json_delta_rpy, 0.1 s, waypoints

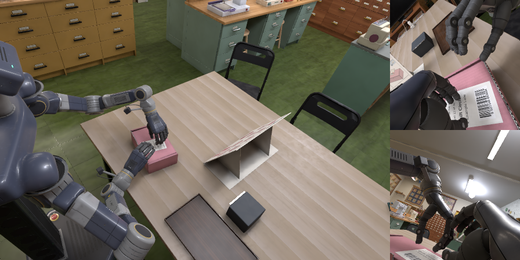R 438 -55 145, 74 53 -40, 43 8 90, 39, tips 15 20 124, 21 74 126, 4 74 125, -13 74 122, -27 76 110. L 517 11 109, 0 0 -100, -14 99 0, 33, tips 16 -22 125, 20 -70 126, 4 -72 126, -12 -70 122, -28 -72 109. Base. Camera 197 -702 992, 43 55 -71, 85 -52 11

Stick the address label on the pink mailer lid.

{"right": {"position": {"x": 9.3, "y": -19.8, "z": 8.8}, "rotation": {"roll": -2.9, "pitch": 0.7, "yaw": 1.8}, "grip": 0.42, "thumb": {"thumb_x": 0.1, "thumb_y": -0.9, "thumb_z": 0.0}, "index": {"index_x": 0.0, "index_y": 0.6, "index_z": 0.0}, "middle": {"middle_x": 0.0, "middle_y": 0.9, "middle_z": 0.6}, "little": {"little_x": -0.1, "little_y": 0.5, "little_z": 0.0}}, "left": {"position": {"x": -7.0, "y": 2.3, "z": -3.7}, "rotation": {"roll": -0.3, "pitch": 0.0, "yaw": -0.5}, "grip": 0.32, "thumb": {"thumb_x": -0.2, "thumb_y": -1.5, "thumb_z": -0.1}, "index": {"index_x": 0.1, "index_y": 0.6, "index_z": -0.5}, "middle": {"middle_x": 0.8, "middle_y": 1.7, "middle_z": -0.9}, "ring": {"ring_x": 0.0, "ring_y": 0.6, "ring_z": 0.0}, "little": {"little_x": -0.1, "little_y": -0.1, "little_z": 0.0}}, "base": {"forward": 0.0, "left": -0.1, "turn_left": 0.0}}
